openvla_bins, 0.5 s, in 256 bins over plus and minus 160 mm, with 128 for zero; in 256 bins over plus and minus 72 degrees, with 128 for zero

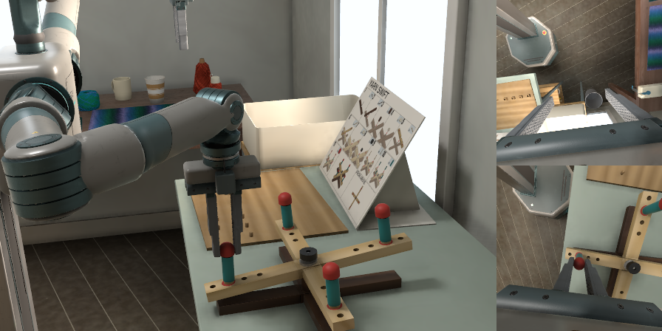R -39 149 1183, 4 94 34, 98 -10 16, 27. L -208 -384 2022, 4 94 34, -18 -33 93, 128. Base. Camera 673, -4 -94 -34

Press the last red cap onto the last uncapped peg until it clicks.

128 126 127 128 128 128 32 128 128 128 128 128 128 255 128 128 128
